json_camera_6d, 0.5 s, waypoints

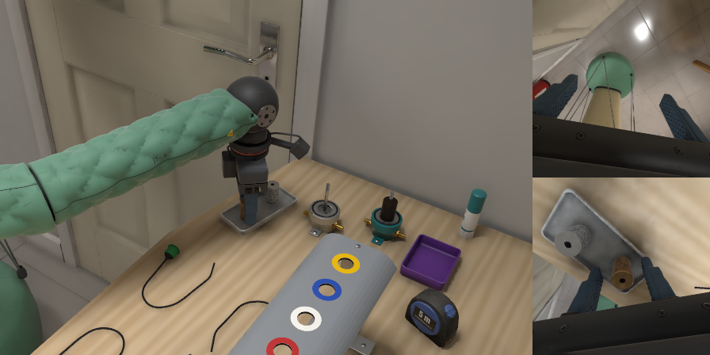R -33 51 1052, -4 79 61, 16 61 -78, 52. L -448 -424 1093, -4 79 61, 16 61 -78, 110. Camera 710, 4 -79 -61
{"right": {"position": [-0.033, 0.051, 1.052], "rotation": [0.987, -0.064, 0.148, 0.156, 0.607, -0.779], "gripper": 0.052}, "left": {"position": [-0.448, -0.424, 1.093], "rotation": [0.986, -0.062, 0.154, 0.159, 0.606, -0.779], "gripper": 0.110}}

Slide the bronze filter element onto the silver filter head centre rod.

{"right": {"position": [-0.032, 0.050, 1.052], "rotation": [0.987, -0.064, 0.149, 0.157, 0.606, -0.780], "gripper": 0.000}, "left": {"position": [-0.448, -0.424, 1.094], "rotation": [0.986, -0.063, 0.153, 0.160, 0.605, -0.780], "gripper": 0.110}}
